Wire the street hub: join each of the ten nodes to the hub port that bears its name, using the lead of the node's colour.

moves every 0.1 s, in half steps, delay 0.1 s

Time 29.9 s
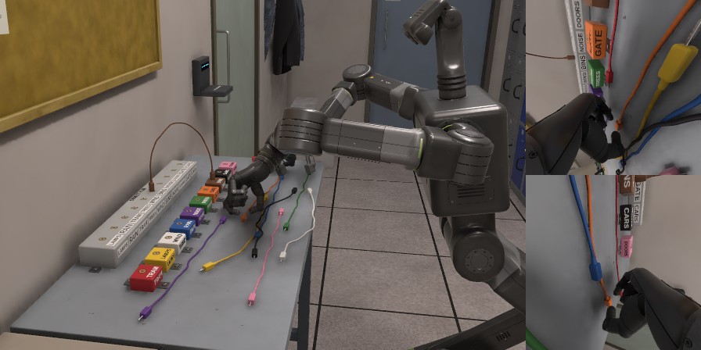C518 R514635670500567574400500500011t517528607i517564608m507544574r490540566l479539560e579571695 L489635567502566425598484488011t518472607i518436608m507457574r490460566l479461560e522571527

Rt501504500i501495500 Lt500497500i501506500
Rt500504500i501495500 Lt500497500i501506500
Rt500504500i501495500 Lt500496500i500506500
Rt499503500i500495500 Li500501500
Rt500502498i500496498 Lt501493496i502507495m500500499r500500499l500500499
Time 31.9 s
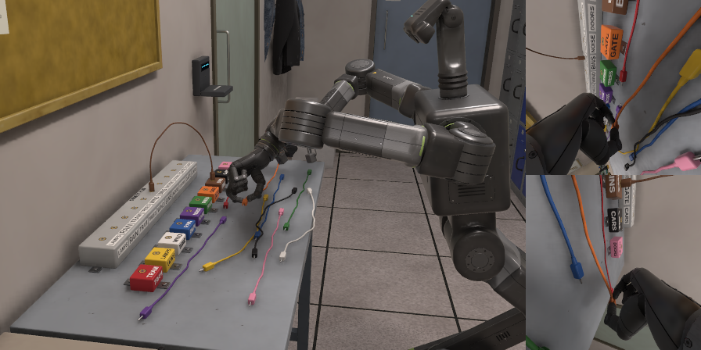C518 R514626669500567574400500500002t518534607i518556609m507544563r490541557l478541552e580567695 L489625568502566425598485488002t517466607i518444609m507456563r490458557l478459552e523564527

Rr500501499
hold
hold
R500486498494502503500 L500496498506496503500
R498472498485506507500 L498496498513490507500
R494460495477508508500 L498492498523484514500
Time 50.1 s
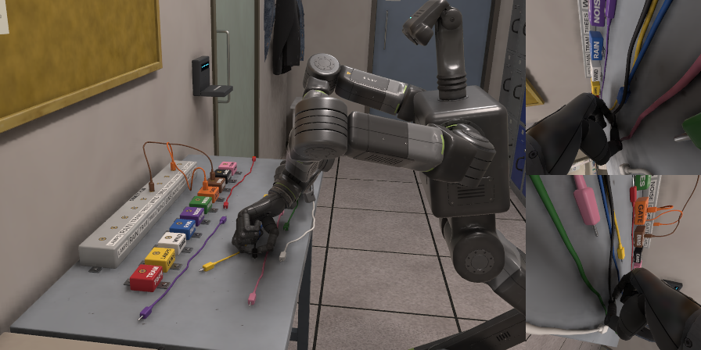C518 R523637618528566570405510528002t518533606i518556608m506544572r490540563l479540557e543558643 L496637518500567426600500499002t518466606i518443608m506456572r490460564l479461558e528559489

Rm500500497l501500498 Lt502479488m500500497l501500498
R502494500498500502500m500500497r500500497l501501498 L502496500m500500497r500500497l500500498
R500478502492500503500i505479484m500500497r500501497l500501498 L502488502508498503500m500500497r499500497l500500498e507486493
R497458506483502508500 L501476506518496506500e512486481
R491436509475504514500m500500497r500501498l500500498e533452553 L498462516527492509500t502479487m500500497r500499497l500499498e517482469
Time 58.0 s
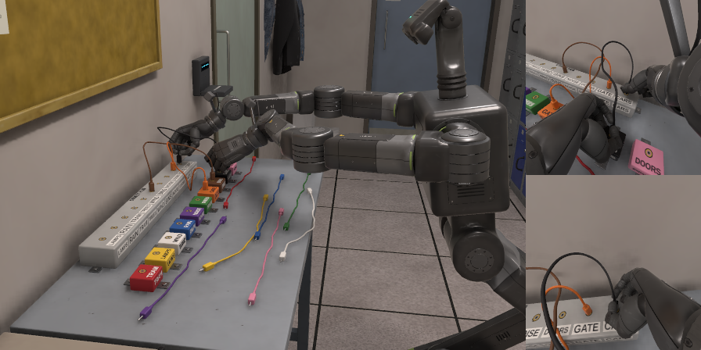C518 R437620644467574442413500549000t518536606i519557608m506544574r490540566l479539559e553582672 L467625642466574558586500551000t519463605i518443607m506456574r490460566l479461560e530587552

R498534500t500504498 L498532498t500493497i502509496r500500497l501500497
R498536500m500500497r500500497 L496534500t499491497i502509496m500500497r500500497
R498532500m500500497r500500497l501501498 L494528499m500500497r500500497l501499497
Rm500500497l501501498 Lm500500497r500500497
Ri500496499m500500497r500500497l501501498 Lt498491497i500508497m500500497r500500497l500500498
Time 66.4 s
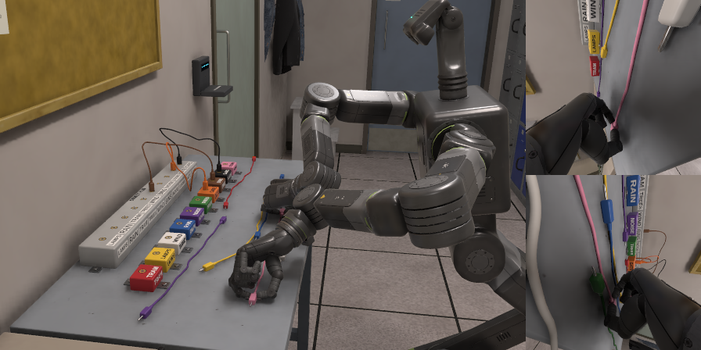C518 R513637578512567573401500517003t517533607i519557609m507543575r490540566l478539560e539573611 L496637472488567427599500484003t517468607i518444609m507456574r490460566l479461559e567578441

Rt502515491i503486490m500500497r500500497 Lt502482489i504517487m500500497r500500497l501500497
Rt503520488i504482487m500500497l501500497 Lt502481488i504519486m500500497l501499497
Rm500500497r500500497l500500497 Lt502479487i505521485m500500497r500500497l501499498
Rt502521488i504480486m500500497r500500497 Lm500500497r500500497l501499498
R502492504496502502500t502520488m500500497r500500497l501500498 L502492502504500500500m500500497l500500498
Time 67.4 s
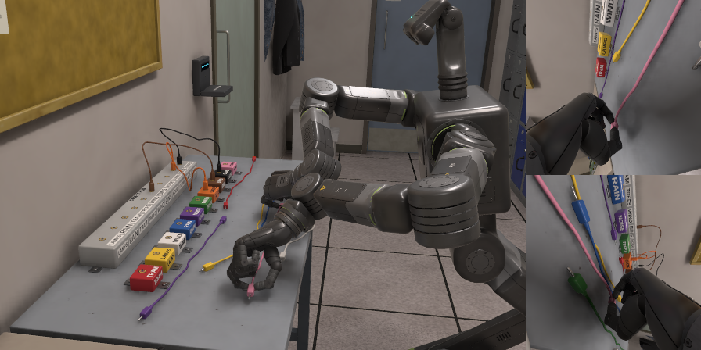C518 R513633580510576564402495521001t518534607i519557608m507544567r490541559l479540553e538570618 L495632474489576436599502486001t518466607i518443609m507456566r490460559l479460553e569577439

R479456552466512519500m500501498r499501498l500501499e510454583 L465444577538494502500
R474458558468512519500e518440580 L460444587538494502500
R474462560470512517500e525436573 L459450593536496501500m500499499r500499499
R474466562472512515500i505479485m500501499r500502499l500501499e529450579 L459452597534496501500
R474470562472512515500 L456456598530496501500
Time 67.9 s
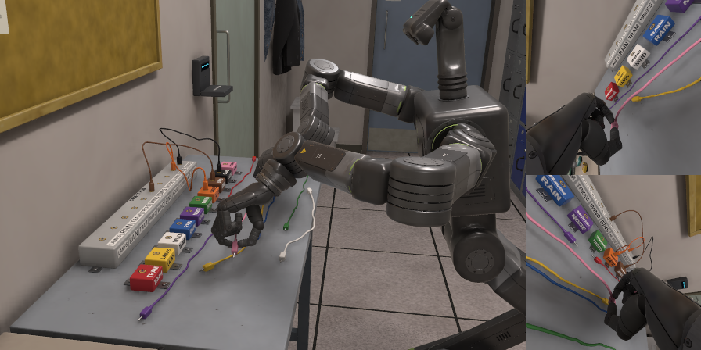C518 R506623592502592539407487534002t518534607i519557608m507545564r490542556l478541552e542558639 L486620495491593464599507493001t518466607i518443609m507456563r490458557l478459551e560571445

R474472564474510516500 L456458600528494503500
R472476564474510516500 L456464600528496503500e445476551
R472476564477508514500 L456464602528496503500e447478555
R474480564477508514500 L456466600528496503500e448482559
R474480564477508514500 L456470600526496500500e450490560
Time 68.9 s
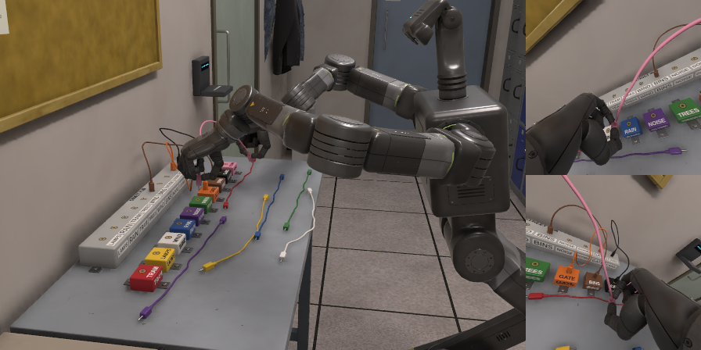C518 R491613622481598499418485555002t518534607i518556609m507545563r490543556l478542551e560561678 L463604548491599511600509504002t518466607i518443609m507455563r490458556l478459551e533562475

R472490564477510514500 L454484602526496502500
R472494564476510516500 L454486602528496503500
R472496564476510516500 L454490602528496503500e472514582
R474498564474510516500 L454494602530494503500e476516586
R472500564472510515500 L454498602532494503500e480522586
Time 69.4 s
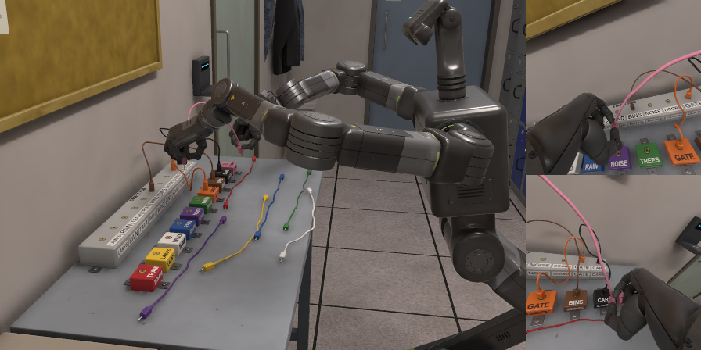C518 R483612638468593481425487564002t518534607i518556609m507545563r490543556l478542551e571567690 L451600575490594534599507510002t518466607i518443609m507455563r490458556l478459551e524565494

R474504564472510517500 L456506600534494503500
R474512564470512519500 L454514598536494501500
R474514560470512517500 L457522594534494501500
R475520556474510516500 L459534591530494503500
R480526544483506510500 L467546577522496504500
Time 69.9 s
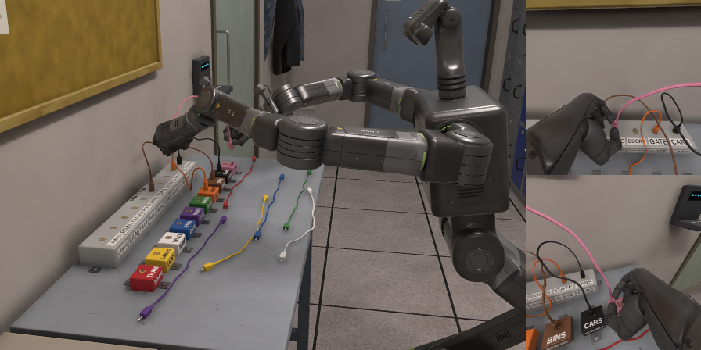C518 R475613654452580463433494574002t518534607i518556609m507545563r490543556l478542551e581575697 L439602602488580559599504516002t518466607i518443609m507455563r490458556l478459551e521573517

R485532533 L472556560t502480487i505522483r499499499
R490528521 L483554535
R495526510 L492548517
R498516502500500502500t501520487i505479483 L498532504t503478486i505522484
hold
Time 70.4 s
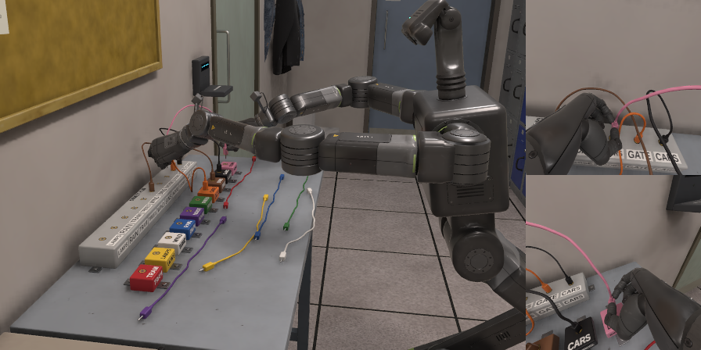C518 R471621662448574458435497576002t518534607i518556609m507545563r490543556l478542551e583580698 L433615617486574566598503518002t518466607i519444609m507455563r490457556l478459551e524583536

R502498498 L502500496
hold
hold
hold
hold
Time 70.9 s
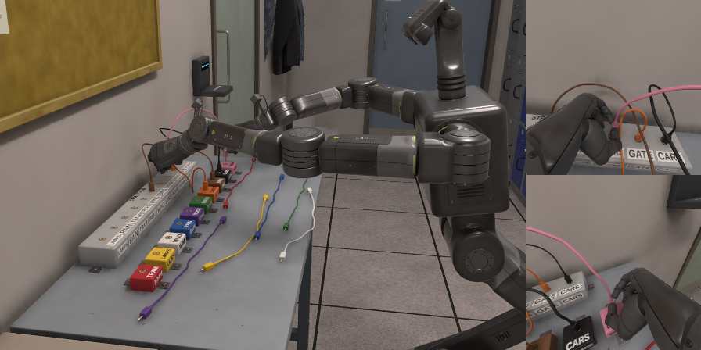C518 R471622662447574458435497576002t517534607i519557609m507545563r490543556l478542551e583580698 L432617617485574566598504518002t518466607i518444609m507455563r490457556l478459551e524584537

R500496496 L505498494
R501494494 L505498492
hold
L504496496
hold
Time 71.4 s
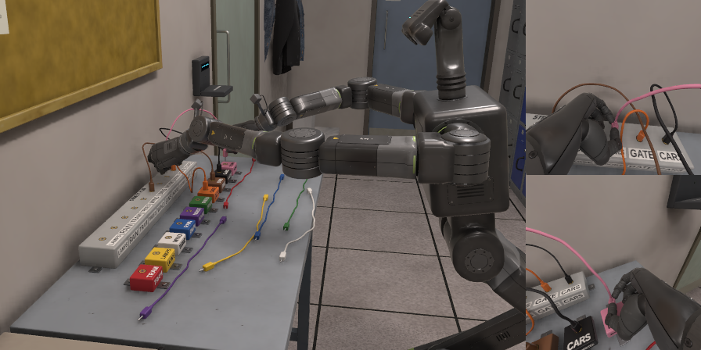C518 R471622661447574458435497576002t517534607i519557609m507545563r490543556l478542551e583580698 L432618616485574566598504518002t518466607i518444609m507455563r490457556l478459551e524584536

R502498498
Ri505478482 Lt503477485i505523483
R502502498t503522486i506477481 L502500496t503475483i506524481
R502508498 L502506496
R502514500t503522485 L502514498i506525480
R500518498i506477480 L504516498
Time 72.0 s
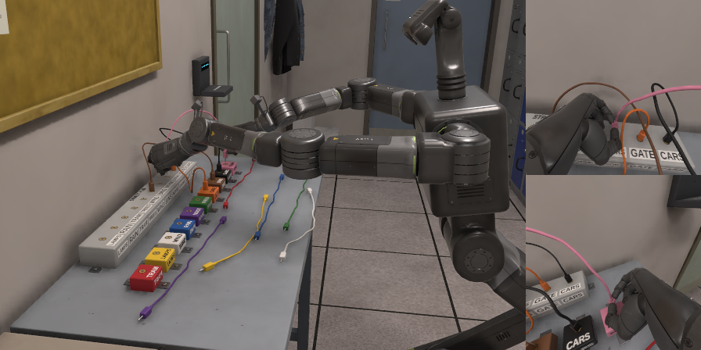C518 R471623662447574458435497576002t517534607i518557609m507545563r490543556l478542551e583581698 L432619616485574566598504518002t517466607i518444610m507455563r490457556l478459551e524584536

R500518498 L504518498
R500518498 L502518496
R502516498500502498500 L502516498
L502510498500500498500
hold
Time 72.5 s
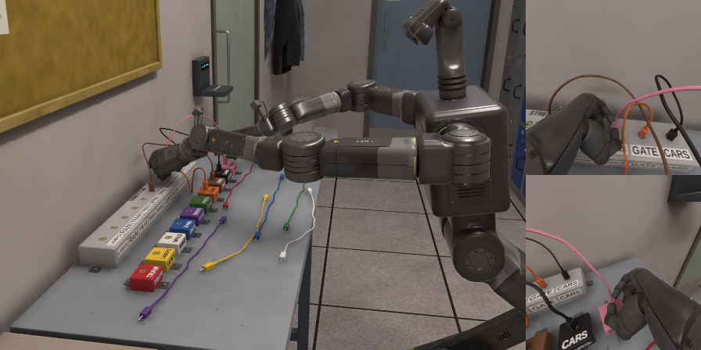C518 R471627662447574458435497576002t519534607i519556608m507545563r490543556l478542551e583583698 L432622616485574566598504518002t517466607i518444610m507455563r490457556l478459551e524587537

hold
R500504496t501521487i505479483e496494498 L504502498t503477485i505523482
R500500496t500510495i502489494 L504498498t501489494i502512493
R500496496t500499500i500499500 L502494498t500501500i500501500
R501492494500500498500i500501500 L502490500500500498500i499499500
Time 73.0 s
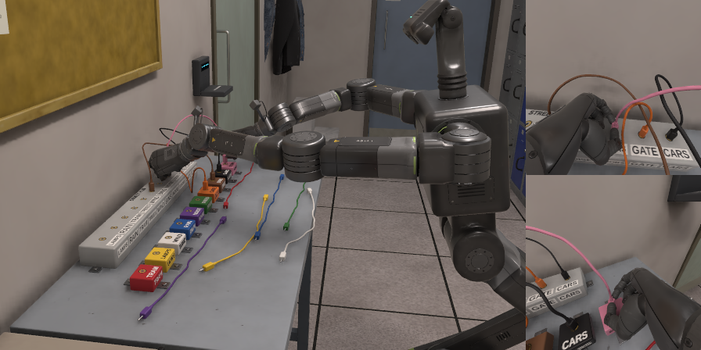C518 R471627662447574458436497576002t519533607i518556608m507545563r490543556l478542551e582581698 L432622616486574566598503518002t517466607i520444610m507455563r490457556l478459551e524587538

R497482492498500496500t500498500i500502500 L502478504500500496500t500502500i499498500
R495472489496500496500t500498500i500503500 L505470507501500494500t500503500i499497500
R499474492t500495501i499504500 L506472505t501505501i500496499
R502488496t500498500i500505500m500499504r500498504l500499503 Lt500504500i499494499m500501505r500502504l500500503
Rt499500499m500498507 Lt501500499i500496498m500501506r500501504l500501503
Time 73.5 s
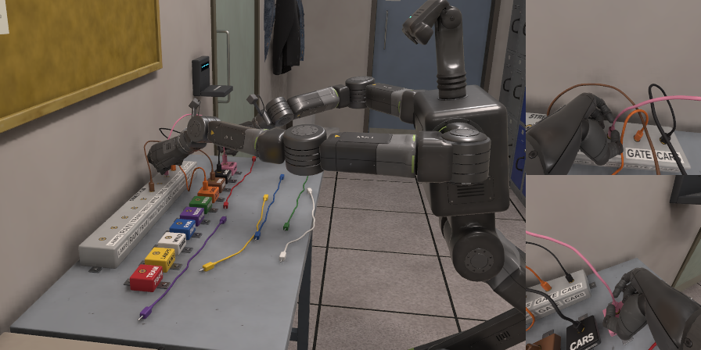C518 R470623660449575457435500576010t519529608i518562609m507545564r490543556l478542551e581580697 L432618618488575566598500518010t517472608i518438609m507456564r490458557l478459552e526584542

Rt499502499i500502499m500498507r500498507l501498506 Lt500498499m500500506r500502507l501502506
Rm499500506r500500504l500499503 Li500500499m500500506l500501503
Rm499500505r500500504l500500503 Lm499500505r500500503l500500503
Rt500503500i500496500r500499504l501499503 Lt500496500i500503500m499500504r500500503l501501503
R502500498t500505500i500495500m500500502l501499503 L505500494t500495500i500505500l501501503
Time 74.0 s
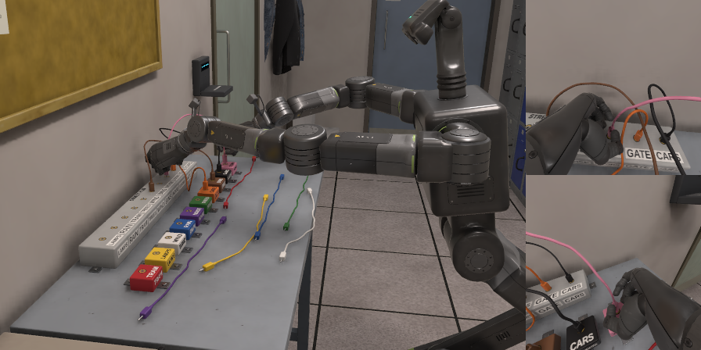C518 R470623660449575457436500576007t518531607i518563608m506543573r490541564l478540557e581580697 L432618618488575566598500518008t517469607i518437608m506456573r490459564l478460558e526584542

hold
R500502498i501496500 L505502494i500505500r500500501
R500502498 L504502496
R500508498t500501500i500498500 L502508496t500498500i500502500
R500512498t500498499 L502512498t500499499
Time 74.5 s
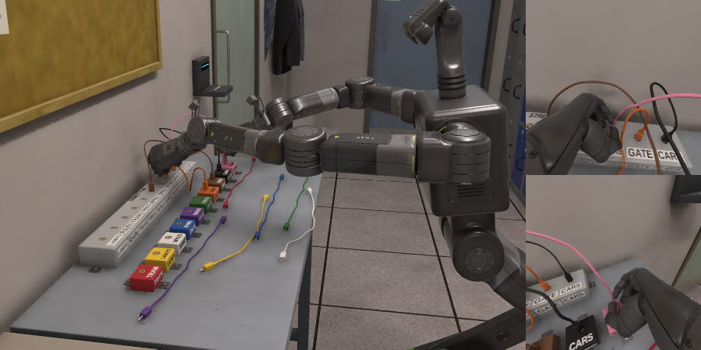C518 R470624661449575457436500576000t518536607i519558608m506543574r490540566l479539559e581580697 L432619617488574566598500518000t517465607i518443608m506456573r490460566l479461560e525584541

R500518500t500502498i500496498m500500499r500500499l500500499 L502522498t500499499i501504498r500500499l500500499
R500526500t500506497i502492496m500500497r500500497l500500498 L500534496t500496497i501508496m500500497r500500497l501500497
R500532500t500509496i502490495l501500497 L498538496t500493496i502510495
R500534500m500500497r500500497 L498536498m500500497r500500497l501499497
R498534500m500500497r500500497l501501497 Lt499493497i501507497m500500497r500500497l501499497
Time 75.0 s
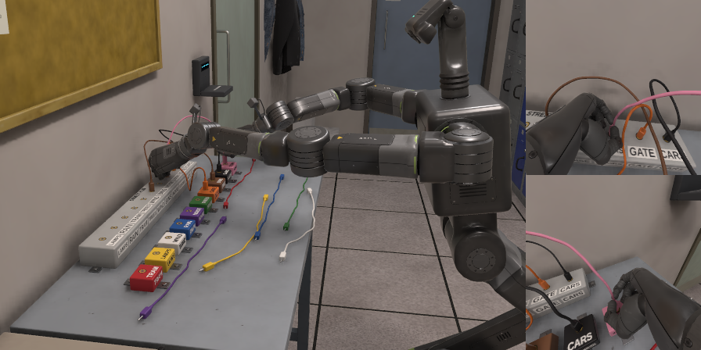C518 R470626661448574457435499576000t520537605i520555606m506543571r490540563l479539557e580581696 L432621617487574566598501518000t520464604i519445606m506456571r490460563l479461557e527586544

Rt499507497i501492497m500500497r500500497 L498532500t498493498i500507498m500500497
R498526500i501493498m500500497r500500497l500500498 Lm500500497r500500497l500500498
Rt498506498m500500497r500500497l500500498 Lt499493498m500500497l500500498
Ri500494498m500500497l500500498 Lm500500497r500499497l500500498
R500520498t498507498i500493498m500500497r500501498l500501498 L500524498
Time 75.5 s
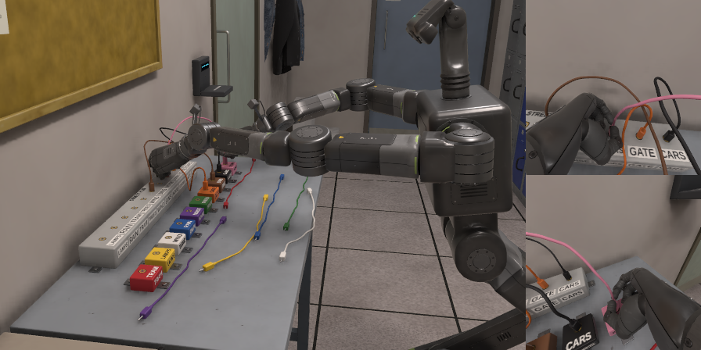C518 R470627661448574457436499576000t521537604i520554606m506543567r490540559l479540553e580582696 L432621617487574566598501518000t520464604i519445605m506456566r490460559l479460553e527586546

R500510498r500501498 L502510496m500500497r500499498l500499498
R502502498m500501498l500501499 L504500496
R502494498t499508497i501493497r499501499l500501499 L504492498
R502490498 L504488498t499492497i501508497m500499499r500499499l500499499
Li502508496
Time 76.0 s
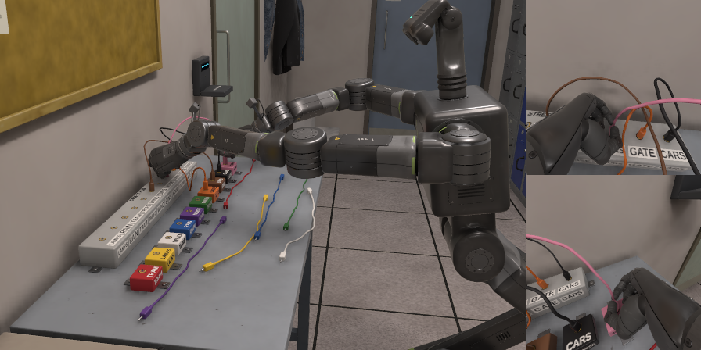C518 R469626661449575457436500576000t519536605i519554607m506544563r490541557l478541551e581581697 L432621617488575565598500518000t519464606i519446607m506456563r490459557l478459551e526586542

Rt500509496i502492496m500501499r500502499 L504490498i502507496
Rl500501500 Lt501491496i502508496r499499499
Lt501490495i500508495
Rt501509496i499493496
Ll500500501
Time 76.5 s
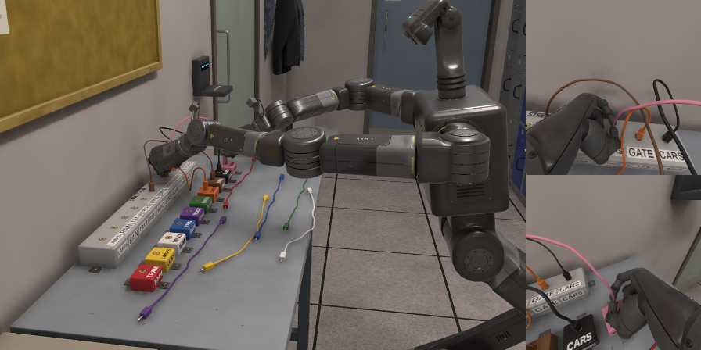C518 R469626661449575457436500577000t518537606i522552607m506545562r490543556l478542551e581581697 L432620618488574566598500518000t516464606i519447608m506455562r490457556l478458550e525585541

R502498498t500503499i498498497m500499503r500499502l501499502 L505500494t502497499i501501498m500500502r500501502
R502502498t500493501i499511500m500498507r500498506l501499503 L505502494t501506501i499490500m500503506r500501504l501502505
R504502500t500487500i498518500m500498509r500499506l501497507 L505502492t501510499i498483500m500500508r501502508l501502506e498496498
R508496503t500486501i498518501m500500505r500499504 L507494491t500513500i497483501m500501508r500501505l501501504e495494487
R520482506t499491500i498510500m500500506r500500502 L512478479m500499506l500500502e486488456
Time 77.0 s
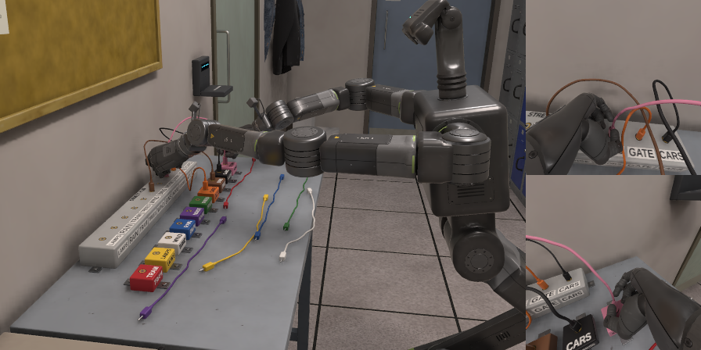C518 R470626661449574457436500577011t517528606i518565607m506543570r490541562l479540556e581581697 L432620617488574566598500518010t517471606i518435608m506457569r490459562l478460556e525585541

R531468507504498498500i499503500r500500502l500500502 L521458470498500500500m500500504r500500502l500500502e484478438
R538468504515494491500m500500503r500500502 L528454464484504500500
R536472499526490484500r500500502 L533456471470506499500i500501500r500500502
R536480497532488479500 L535462475462508498500i500501500r500500502l501500501
R538482498534486479500r500499501e500466498 L537464473462508500500
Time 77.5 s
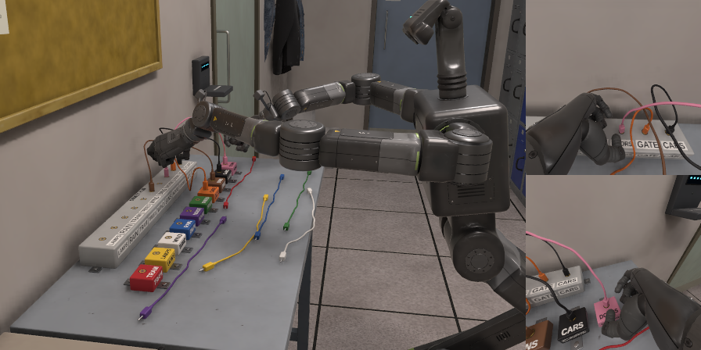C518 R478620663456583464432496573020t517522606i517571608m506543574r490541565l479539559e586577699 L437611610489583555599502516020t517477606i517429608m506456574r490459565l478460558e522578530

R543482494534486481500r500499501e500470498 L541464472462508500500
R547482492534488481500 L547466468462508500500l500501501
R549486493534488479500 L554470465462508498500
R551486493534488479500 L560474462462508498500e506454478
R555490491534486479500 L566480458462508500500
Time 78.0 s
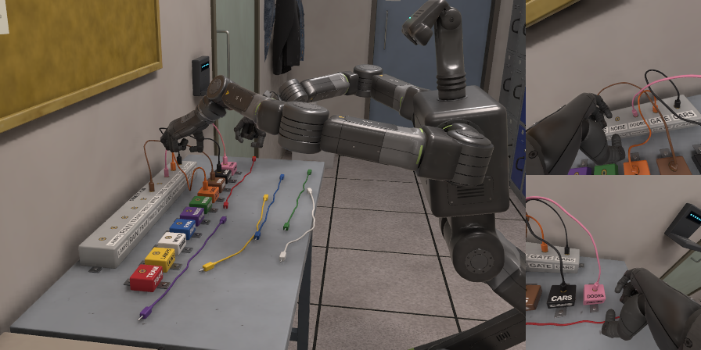C518 R489617663475596487423488563020t517522606i517571608m506543574r490540566l479539559e586571699 L449604602492596526599507507020t517477606i517429608m506456574r490459566l479461559e522567526

R557492489532486481500 L571486455462508500500
R559494490532488481500 L577494451462508498500
R561498490534488481500 L581500448460508498500e509464471
R563500488534488479500 L588508444462508498500e509464473
R565502488534488479500 L592514442462508498500
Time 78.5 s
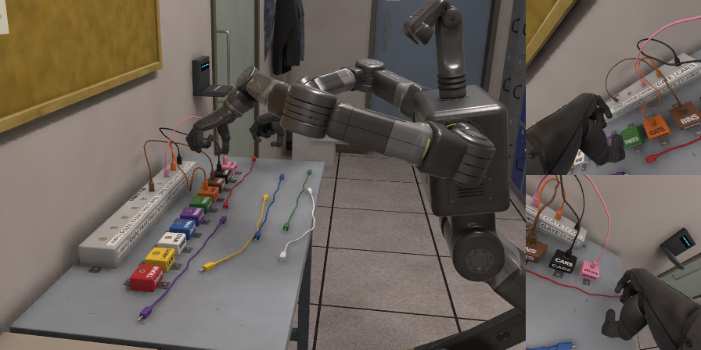C518 R505616662492599514414486550020t517522606i517571608m506543574r490540566l479539559e587566698 L467602588491599493600509498020t517477606i517429608m506456574r490459566l478461560e524557517

R565506488532488479500 L594524439462506498500
R563508490532488481500 L594528439464506499500
R561512492530488481500 L594536441464506499500e507486485
R561516490530488483500 L592540442464508499500e507484493
R559518490530490481500e477490488 L592546442464508499500
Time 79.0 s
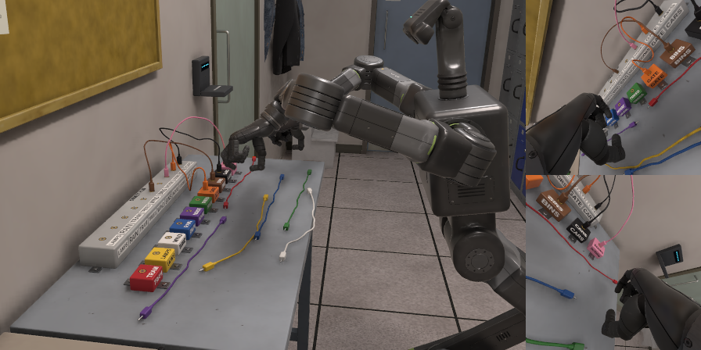C518 R521618660505591540408489536020t517522606i517571608m506543574r490540566l479539559e586564697 L490609572489592462599507490020t517477606i517429608m506456574r490459566l478461560e526551510

R557520491532490481500e471490483 L590550444464506499500e506482519
R551522491532488481500e466492479 L585552448464506499500e507480535
R547528492532488481500 L577554453464506499500e502496546
R537528493530488483500 L562550462466506499500
R525524494523492486500 L543542474472506499500
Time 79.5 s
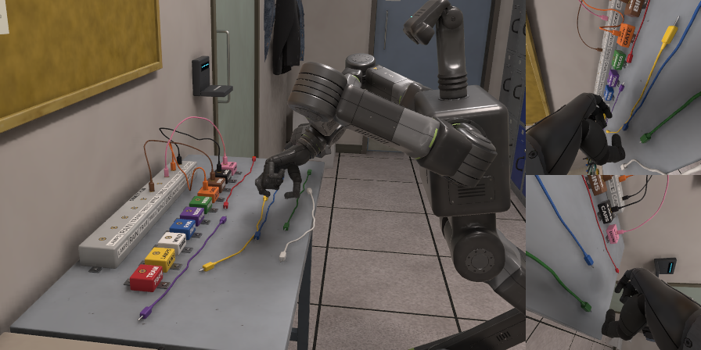C518 R535624660513575565403496525020t517522606i517571608m506543574r490540566l479539559e579562693 L511622558486576436598503482020t517477606i517429608m506456574r490459566l478461560e527547514

R515522493517494490500 L528532485480504498500
R511518495511496493500 L517526490488502499500
R506510497 L509514495
R504502498 L504504496
hold
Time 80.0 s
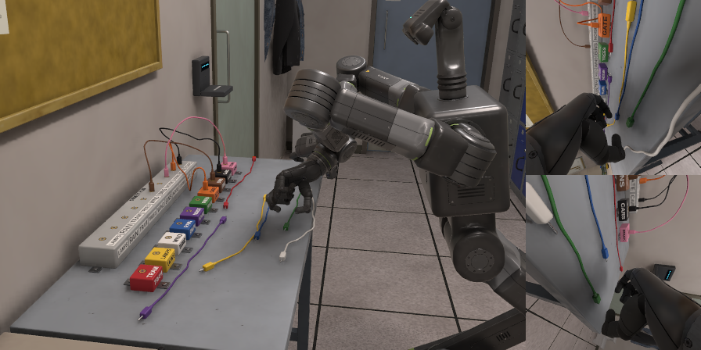C518 R538628659515567573402500520020t517522606i517571608m506543574r490540566l479539559e572564689 L516628554484567427598500479020t517477606i517429608m506456574r490459566l478461560e526551522

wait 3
L500500498
L500500500
L500500500
hold
hold
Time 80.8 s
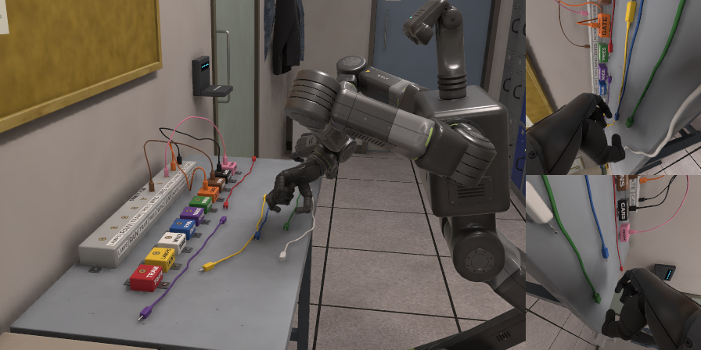C518 R538628659515567573402500520020t517522606i517571608m506543574r490540566l479539559e572564689 L516628554485567427598500479020t517477606i517429608m506456574r490459566l478461560e526552522

R500516498t500503500i500497500 L500518498500498500500t500497500i500504500
R500534498t501505500i501495500 L498534498t501495500i501505500
R500540498 L498540498500498500500i501505500
R500530498500500502500i501495500 L498530498i501505500
R502520498i500495500 L500520498500498500500t500498500i500505500
